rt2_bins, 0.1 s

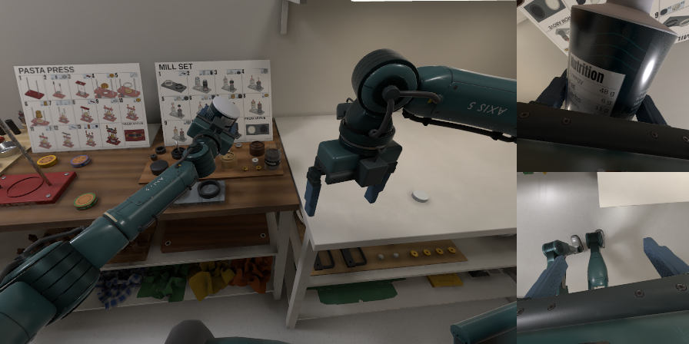R 343 -236 193, 0 0 -100, 0 -100 0, 110. L 732 -71 186, 94 -34 -1, 28 78 56, 79. Base. Camera 112 -22 494, 74 -20 -64, -26 -97 0

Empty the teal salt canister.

0 128 128 128 128 128 128 0 130 133 129 113 134 127 94 128 128 128
